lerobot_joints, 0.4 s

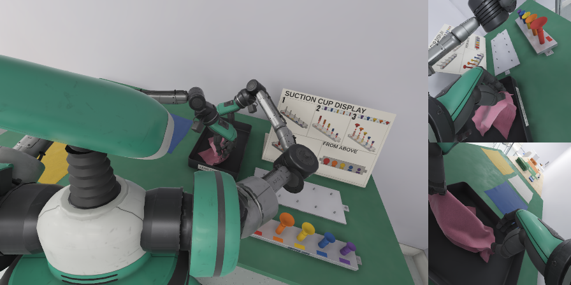R joints 93 57 -67 77 116 -87 -66, 567 -276 79, 1 2 -100, 8 100 2, 38, tips 15 20 124, 21 73 125, 4 73 125, -13 74 122, -28 76 109. L joints 116 -6 -90 79 111 -55 -15, 385 -266 111, 0 -1 -100, 13 99 0, 0, tips 14 -39 125, 22 -52 126, 4 -52 126, -13 -47 122, -28 -49 109. Torso joints 161. Base. Camera -124 -155 619, 74 -11 -67, -4 -99 11
{"right_j1.pos": 92.6, "right_j2.pos": 57.3, "right_j3.pos": -66.5, "right_j4.pos": 76.6, "right_j5.pos": 116.0, "right_j6.pos": -86.6, "right_j7.pos": -65.6, "right_grip.pos": 40, "right_thumb_x.pos": 15.0, "right_thumb_y.pos": 20.1, "right_thumb_z.pos": 124.0, "right_index_x.pos": 21.1, "right_index_y.pos": 73.3, "right_index_z.pos": 125.4, "right_middle_x.pos": 3.7, "right_middle_y.pos": 73.4, "right_middle_z.pos": 125.2, "right_ring_x.pos": -12.9, "right_ring_y.pos": 73.5, "right_ring_z.pos": 121.6, "right_little_x.pos": -27.8, "right_little_y.pos": 75.8, "right_little_z.pos": 109.1, "left_j1.pos": 116.5, "left_j2.pos": -6.0, "left_j3.pos": -90.1, "left_j4.pos": 79.3, "left_j5.pos": 111.5, "left_j6.pos": -54.6, "left_j7.pos": -14.7, "left_grip.pos": 0, "left_thumb_x.pos": 14.1, "left_thumb_y.pos": -39.3, "left_thumb_z.pos": 125.3, "left_index_x.pos": 22.2, "left_index_y.pos": -52.4, "left_index_z.pos": 126.2, "left_middle_x.pos": 4.3, "left_middle_y.pos": -51.8, "left_middle_z.pos": 125.6, "left_ring_x.pos": -12.7, "left_ring_y.pos": -46.6, "left_ring_z.pos": 121.6, "left_little_x.pos": -28.0, "left_little_y.pos": -49.1, "left_little_z.pos": 109.3, "t1.pos": 160.8, "forward.pos": 0.0, "left.pos": 0.0, "turn_left.pos": 0.0}

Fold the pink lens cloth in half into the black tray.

{"right_j1.pos": 90.9, "right_j2.pos": 58.2, "right_j3.pos": -67.3, "right_j4.pos": 80.8, "right_j5.pos": 114.0, "right_j6.pos": -84.2, "right_j7.pos": -63.5, "right_grip.pos": 32, "right_thumb_x.pos": 15.2, "right_thumb_y.pos": 24.8, "right_thumb_z.pos": 124.0, "right_index_x.pos": 21.1, "right_index_y.pos": 68.8, "right_index_z.pos": 125.4, "right_middle_x.pos": 3.7, "right_middle_y.pos": 70.1, "right_middle_z.pos": 125.2, "right_ring_x.pos": -12.8, "right_ring_y.pos": 69.5, "right_ring_z.pos": 121.6, "right_little_x.pos": -27.8, "right_little_y.pos": 71.8, "right_little_z.pos": 109.1, "left_j1.pos": 116.5, "left_j2.pos": -6.0, "left_j3.pos": -90.1, "left_j4.pos": 79.3, "left_j5.pos": 111.4, "left_j6.pos": -54.6, "left_j7.pos": -14.7, "left_grip.pos": 0, "left_thumb_x.pos": 17.4, "left_thumb_y.pos": -61.0, "left_thumb_z.pos": 116.8, "left_index_x.pos": 20.3, "left_index_y.pos": -40.3, "left_index_z.pos": 121.3, "left_middle_x.pos": 4.7, "left_middle_y.pos": -46.7, "left_middle_z.pos": 123.4, "left_ring_x.pos": -12.7, "left_ring_y.pos": -47.2, "left_ring_z.pos": 121.6, "left_little_x.pos": -27.5, "left_little_y.pos": -49.4, "left_little_z.pos": 109.3, "t1.pos": 160.8, "forward.pos": 0.0, "left.pos": 0.0, "turn_left.pos": 0.0}
